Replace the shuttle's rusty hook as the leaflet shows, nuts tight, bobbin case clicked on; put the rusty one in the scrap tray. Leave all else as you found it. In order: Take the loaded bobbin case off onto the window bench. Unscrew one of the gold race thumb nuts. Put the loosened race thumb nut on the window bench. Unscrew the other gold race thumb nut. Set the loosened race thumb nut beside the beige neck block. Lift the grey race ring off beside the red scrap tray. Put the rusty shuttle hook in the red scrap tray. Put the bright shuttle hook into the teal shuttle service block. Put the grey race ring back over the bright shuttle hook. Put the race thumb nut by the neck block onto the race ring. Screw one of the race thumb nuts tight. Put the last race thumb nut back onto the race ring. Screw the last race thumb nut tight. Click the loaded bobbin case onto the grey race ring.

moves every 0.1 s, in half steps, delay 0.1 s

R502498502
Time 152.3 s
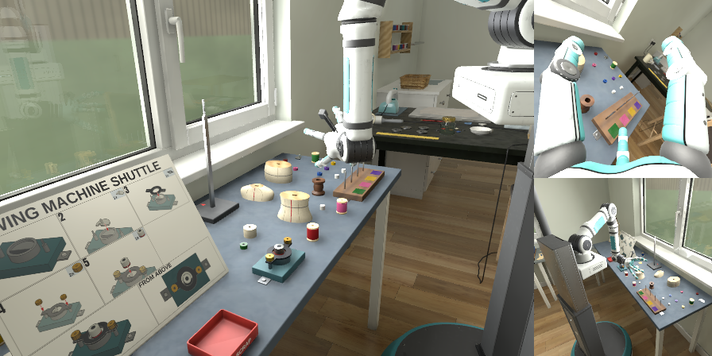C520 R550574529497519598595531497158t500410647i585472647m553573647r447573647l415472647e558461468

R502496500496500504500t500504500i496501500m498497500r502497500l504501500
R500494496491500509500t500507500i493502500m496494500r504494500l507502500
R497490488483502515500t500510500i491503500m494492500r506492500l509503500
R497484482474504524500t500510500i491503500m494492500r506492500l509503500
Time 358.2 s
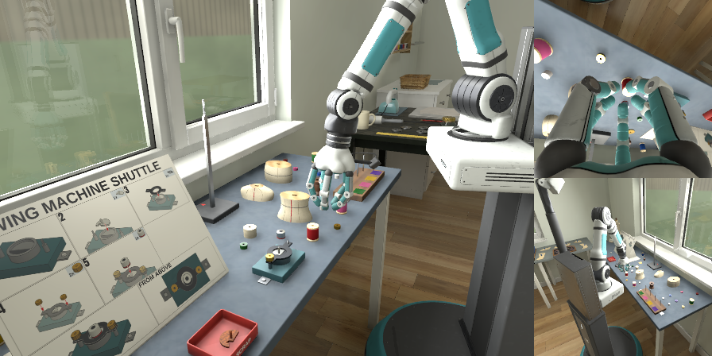C520 R538602478488599496419488443027t500479647i521493647m513517647r487518647l480493647e606459494

R530514534509432487500
R520508523505454492500
R511502511504474494500
hold
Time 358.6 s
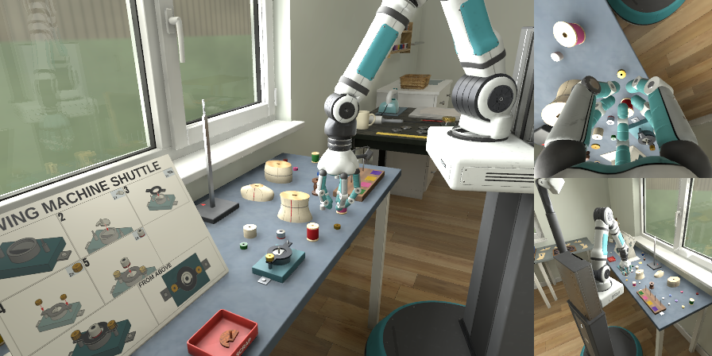C520 R545606485500600500458500409027t500479647i521493647m513517647r487518647l480493647e603460496

R502498502
hold
hold
R502508502
R504520502
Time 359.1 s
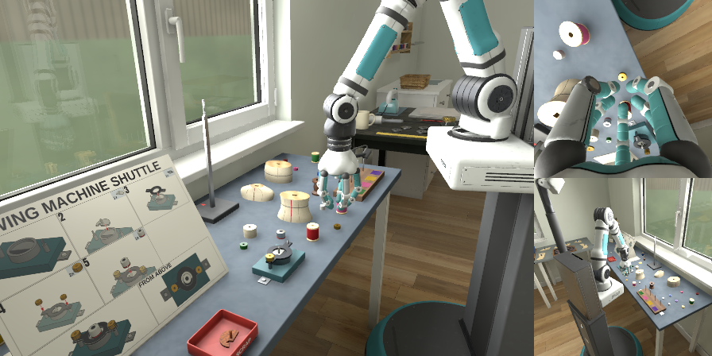C520 R545605486500600500460500408027t500479647i521493647m513517647r487518647l480493647e603460496

R504538504
R504550506
R506550506
R506544504
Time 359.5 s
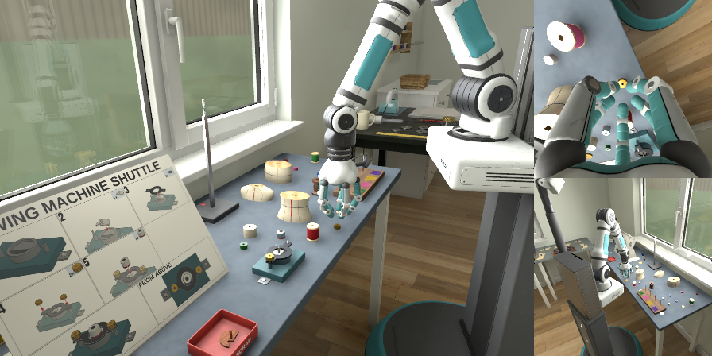C520 R545614486501600500460500408027t500479647i521493647m513517647r487518647l480493647e596463495

R504534504500500502500
R502522502
R502510502
R502504502
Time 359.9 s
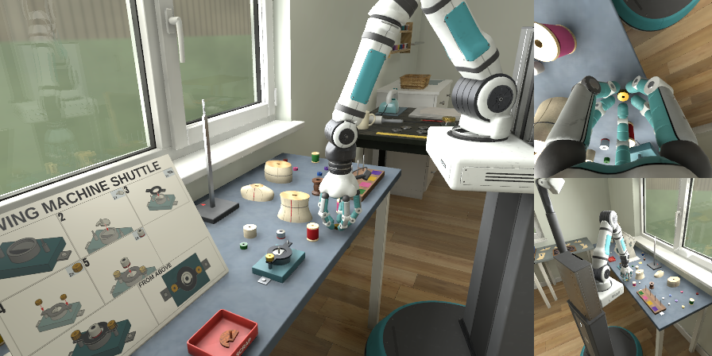C520 R546622487500600500460500408027t500479647i521493647m513517647r487518647l480493647e590467494

hold
R502500500
hold
hold
Rt500502500i499501500m499499500r501498500l502501500
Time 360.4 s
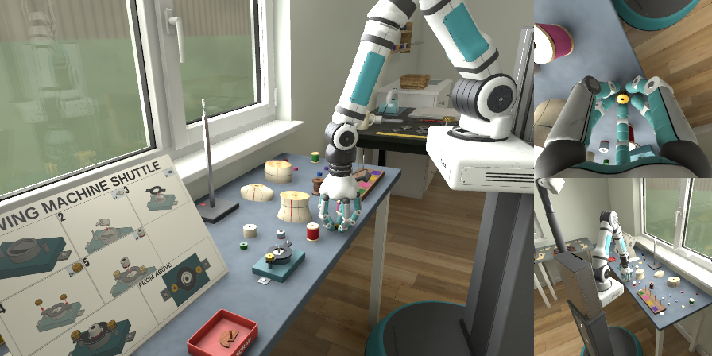C520 R546623486500600500460500408027t500479647i521493647m513517647r487518647l480493647e589468493

Rt500505500i496502500m497496500r503496500l505502500
Rt500505500r503496500
Rt500505500i495502500m497496500r504496500l505502500
Rt500505500i495501500m497495500r504495500l505502500
Rt500505500i495501500m497496500l505502500
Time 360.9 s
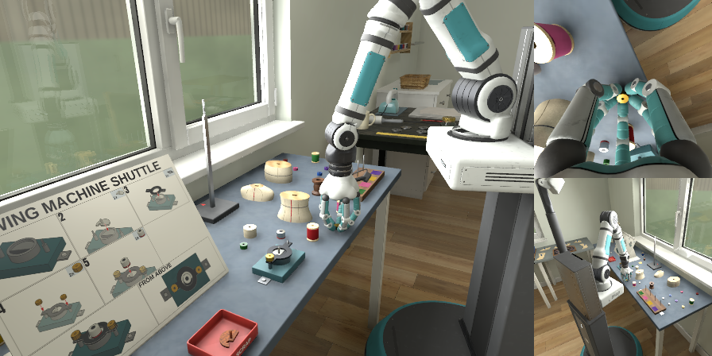C520 R546623486500600500460500408018t500484647i517495647m510514647r490514647l484495647e589468494

Rt500500499i495502499m499499499r500499499l501500499
R502500502t500503498i498501499m497497498r502496498l503501498
Rt500506496i494502496m495493495r505492495l508503495
Rt500510495i490503494m492489493r508489493l513504493
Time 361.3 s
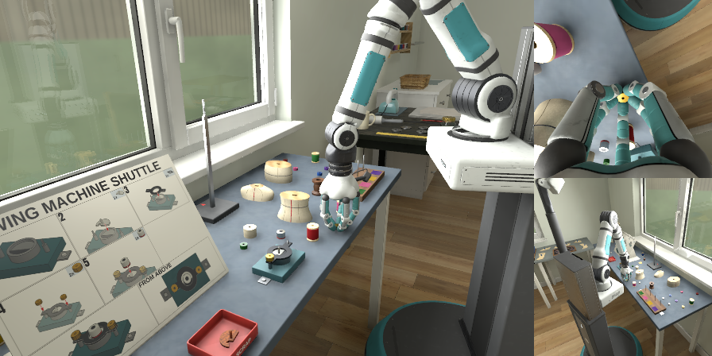C520 R546622486500600500460500408015t500485647i514496647m509513647r491513647l486495647e589468494

Rt500511495i488504493m491488492r509487492l514505492
hold
Rt500510495m492489493
hold
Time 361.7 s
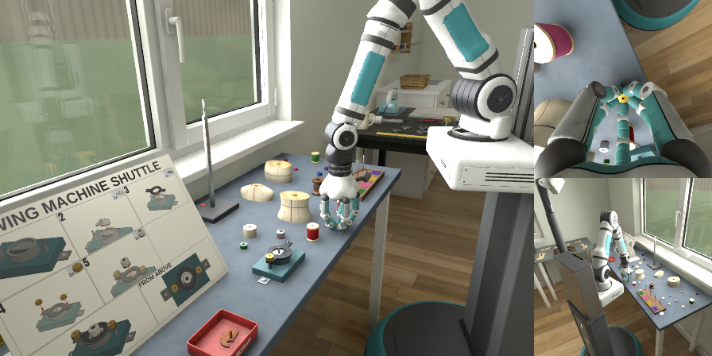C520 R546623486500600500460500408013t500486647i513495646m508512647r492512647l487496647e589468494

hold
R502496502
R502490502
R502482502
R502472502
